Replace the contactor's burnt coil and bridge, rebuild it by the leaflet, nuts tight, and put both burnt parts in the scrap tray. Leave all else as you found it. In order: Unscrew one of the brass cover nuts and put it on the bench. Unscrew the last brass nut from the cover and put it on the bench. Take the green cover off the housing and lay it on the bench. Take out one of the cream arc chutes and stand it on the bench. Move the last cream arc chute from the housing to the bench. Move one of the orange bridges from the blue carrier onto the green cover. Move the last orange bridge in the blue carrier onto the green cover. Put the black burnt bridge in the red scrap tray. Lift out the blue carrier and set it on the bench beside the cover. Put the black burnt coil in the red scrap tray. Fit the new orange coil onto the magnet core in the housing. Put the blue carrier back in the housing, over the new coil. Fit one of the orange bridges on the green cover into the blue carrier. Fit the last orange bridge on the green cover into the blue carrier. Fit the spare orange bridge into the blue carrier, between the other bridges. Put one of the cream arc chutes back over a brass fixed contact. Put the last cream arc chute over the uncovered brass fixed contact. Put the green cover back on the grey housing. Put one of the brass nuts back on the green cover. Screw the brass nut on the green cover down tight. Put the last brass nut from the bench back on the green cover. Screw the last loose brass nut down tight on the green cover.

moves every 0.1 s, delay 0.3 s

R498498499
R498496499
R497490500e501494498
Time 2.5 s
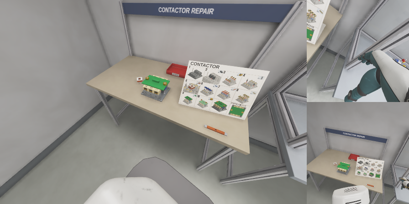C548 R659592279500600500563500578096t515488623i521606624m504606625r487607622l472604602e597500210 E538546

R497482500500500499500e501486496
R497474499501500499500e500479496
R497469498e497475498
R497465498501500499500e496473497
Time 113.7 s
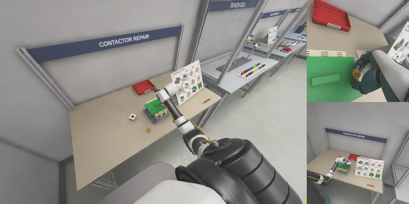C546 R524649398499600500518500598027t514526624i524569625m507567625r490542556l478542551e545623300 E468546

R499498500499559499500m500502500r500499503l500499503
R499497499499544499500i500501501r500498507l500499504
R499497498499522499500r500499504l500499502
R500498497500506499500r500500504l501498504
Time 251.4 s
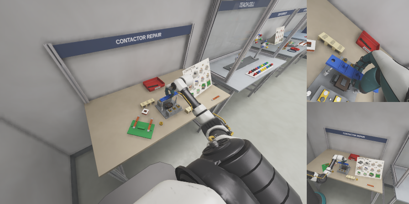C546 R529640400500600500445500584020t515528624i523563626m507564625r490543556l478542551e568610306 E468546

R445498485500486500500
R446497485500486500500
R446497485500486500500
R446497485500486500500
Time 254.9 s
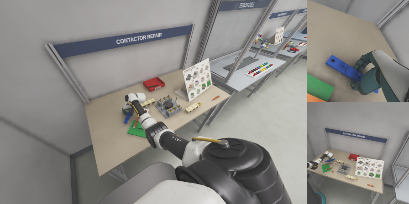C546 R448673380499600500403499524034t515522624i523571626m506571625r490543557l478541551e503614305 E468546

hold
R500494499
R500488499r500500502
R500481499
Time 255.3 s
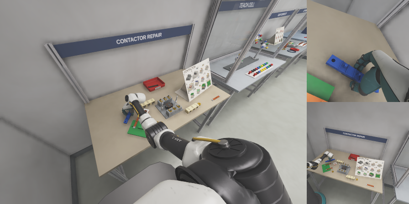C546 R448673380499600500403500524037t515521624i523573626m506573625r490541563l479539557e503614305 E468546

R500477498r500499501
R500480498
R500488498
hold
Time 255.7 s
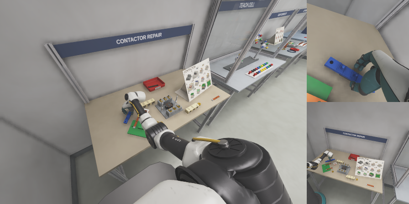C546 R448668380499600500403499524036t515521624i523573626m506573625r490541565l479539559e503614304 E468546

hold
hold
hold
hold
Rt500497501i500505501m500496498
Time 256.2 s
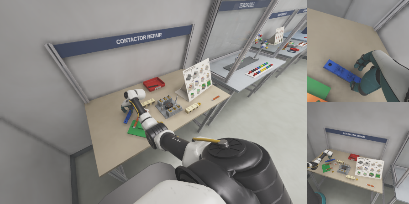C546 R448665380499600500403499524036t515521624i523573626m506573625r490541566l479539559e503615304 E468546

Rt500487502i498516502m499483487
Rt500475501i495526500m499475471
Rt500472498i494526497m500477457
Rt500480497i494516496
Rm501497484
Rm500499494
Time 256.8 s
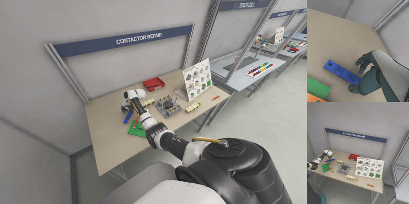C546 R448665380499600500403499524049t515508626i521590628m505555610r490541566l479539559e503615304 E468546

Rm500501495
R500496499t500510501i499494501
R499486499t500516501i499489501
R499473499t500515501i500487501
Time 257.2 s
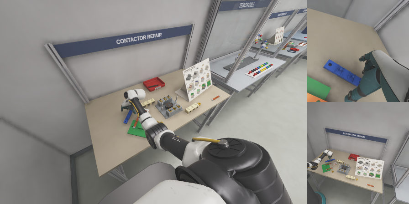C546 R448665380499600500403499524071t515488623i515605624m506543578r490541566l479539559e503615304 E468546

R499460499t500512500i500487500
R501454499t500506500i500494500
R507456500t500505500i500494500
R513463501500501500500t500504500i500496500
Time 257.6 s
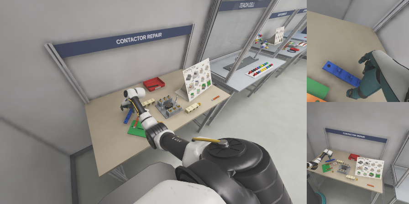C546 R448660380499600500403499524051t515503624i515594625m506544574r490541566l479539559e503614304 E468546

R515476501500506500500t501513499i501487500m500500498r500500498l500501499
R514486501499512500500t500505500i500494500m500499500r501500500l500501500
R515493501499518500500t500497500i500502500r500500501l500500501
R517496502500520500500m500500501
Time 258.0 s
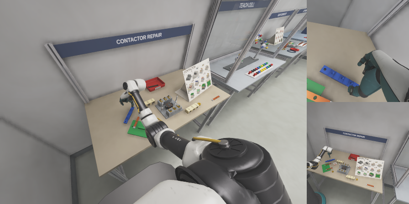C546 R451644381499600500403499525039t515510624i515585625m506544574r490541566l479539559e504613306 E468546

R521498503500520500500i500504500
R524498504500520499500
R526498504500520499500
R526498504500521500500
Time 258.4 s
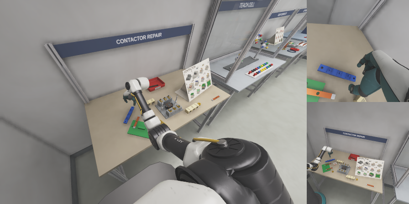C546 R457640381499600500411499545036t515512624i515582625m506543574r490540566l479539560e507617303 E468546

R527499504500520500500
R527498504500520499500
R526499504500520499500
R526498504500521499500
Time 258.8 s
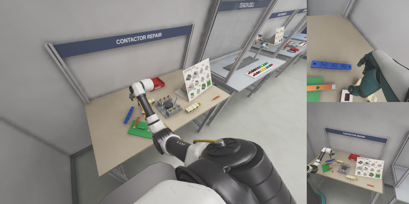C546 R467640384499600500427499568038t515510624i515583625m506544574r490540566l479539560e512621300 E468546

R526499504500520500500
R526498504500520500500
R526499503500520499500
R526498504500521499500
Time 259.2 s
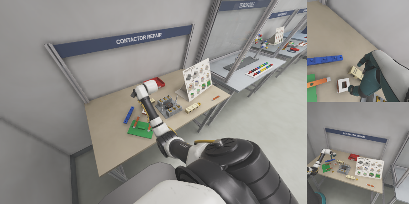C546 R478640386499600500449500586038t515510624i515583625m506544574r490540566l479539560e517624298 E468546

R526498504500520499500
R526498504500520500500
R526499504500520500500
R527498504500521499500
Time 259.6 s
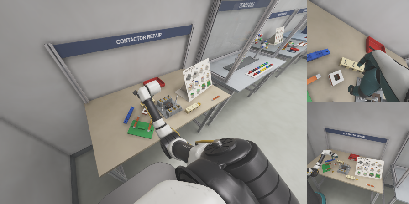C546 R489640388499600500476500597038t515510624i515583625m506544574r490540566l479539560e521625297 E468546

R526498503500520499500
R526498503500520499500
R526499504500520500500
R526498504500520500500
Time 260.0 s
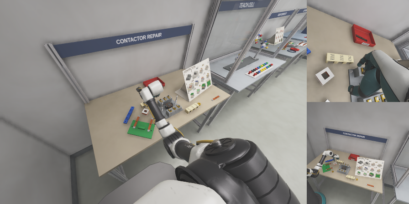C546 R500640390499600500504500600038t515510624i515583625m506544574r490540566l479539560e524625297 E468546

R527498504500521499500
R526498504500521499500
R526498504500521499500
R526498504500520500500
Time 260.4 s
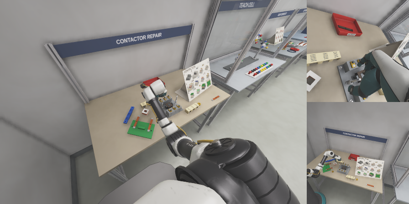C546 R510640392499600500531500595038t515510624i515583625m506544574r490540566l479539560e528625299 E468546

R526498504500520500500
R525498504500520499500
R520499503500520499500
R516500502500520499500
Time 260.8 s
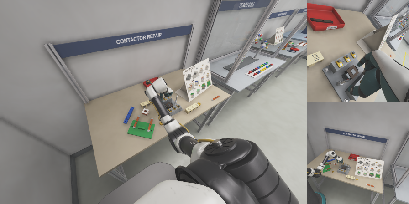C546 R521640394499600500557500582038t515510624i515583625m506544574r490540566l479539560e531623303 E468546

R513501501500518500500
R512504501500514500500
R514515501500508500500
R515525501
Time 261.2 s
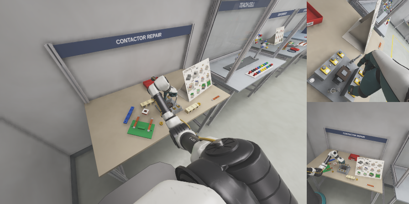C546 R530640395500600500578500563038t515510624i515583625m506544574r490540566l479539560e532620307 E468546

R511529500
R505526500
R500516499
hold
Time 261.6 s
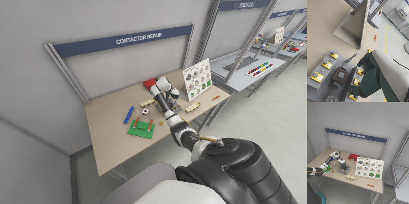C546 R535646396500600500586500552038t515510624i515583625m506544574r490540566l479539560e534619308 E468546

R499499498
hold
hold
R500508499
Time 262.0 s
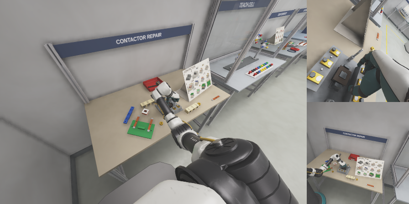C546 R537654397500600500585500552038t515510624i515583625m506544574r490540566l479539560e534620306 E468546

R499519499
R499526498
R499523498
R500518498
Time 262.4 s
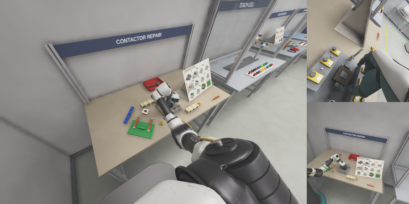C546 R537657397500600500585500552038t515510624i515583625m506544574r490540566l479539560e534620306 E468546

R500512499
R500505499
hold
hold
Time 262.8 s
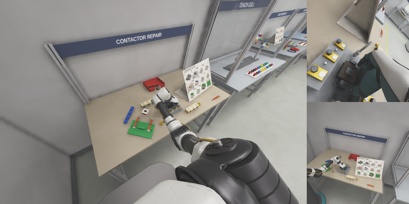C546 R537666396500600500585500552038t515510624i515583625m506544574r490540566l479539560e533621304 E468546

Rt500507500i500494500
Rt500513500i500488500
Rt500512500i500488500
Rt500502500i500498500l500500499
Rt501513498i502487498m500500498r500500498l500500498
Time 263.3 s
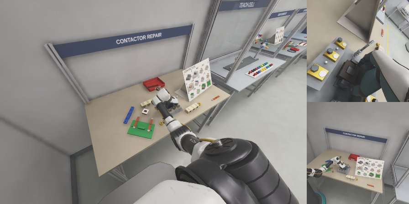C546 R537667397500600500585500552033t515514624i515580625m506544574r490540566l479539560e533622304 E468546

Rt502525494i503475494m500500497r500500497l501500497
Rt503530492i504471492m500500497
Rm500500497r500500497l501501497
Rt503533491i504468490m500500497r500500497
Rt503532491m500500497l500500498
Rm500500497r500500497l500500498
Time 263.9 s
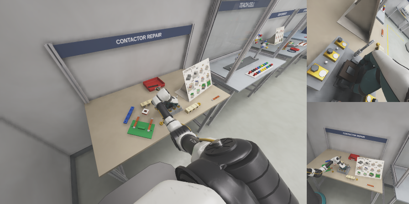C546 R537667397500600500585500552027t515518624i516576625m506544571r490540564l479539557e533622304 E468546

R499494499
R499489499i501468490m500500497r500501497l500501498
R499484499
R500480499t504532490m500500497r500501498l500501498
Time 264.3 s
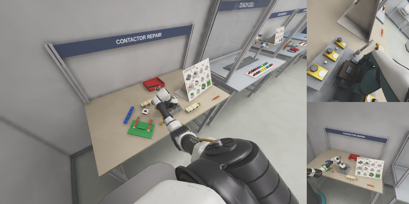C546 R537667397500600500585500552027t515518625i518576626m506544567r490540560l479540555e533622304 E468546

R500478499
R500479498m500501498r500501499
R500485498
hold
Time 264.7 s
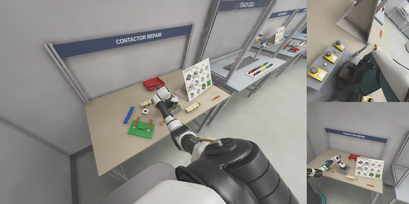C546 R536663396500600500585500552027t515518625i516576625m506544564r490541558l478541552e534621304 E468546

R499497499t503532491r500501499l500501499
hold
hold
R500486498
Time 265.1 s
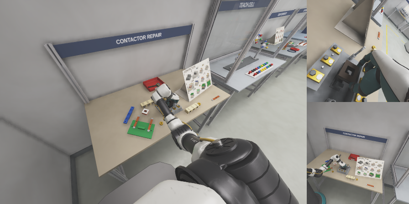C546 R537658396500600500585500552028t516518624i516576625m506545562r490542557l478541551e534621305 E468546

R499473498501500500500
R497462499
R494462499500499500500
R490469500500493500500
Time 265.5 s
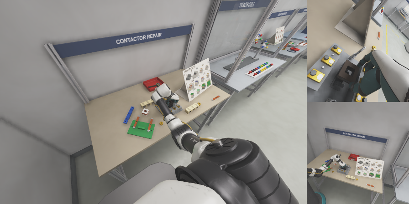C546 R536657396500600499585500552028t516518624i516576625m506545562r490543556l478542551e534621305 E468546

R487478500500487499500
R485488499500483499500
R484491499500481500500
R482494499500481500500
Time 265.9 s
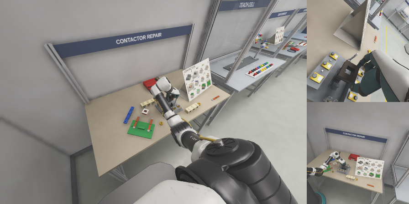C546 R534643397500600500584500555028t516518624i515576625m506545562r490543556l478542551e533619308 E468546

R482495500501483500500
R488497499501489500500
R495498499
hold
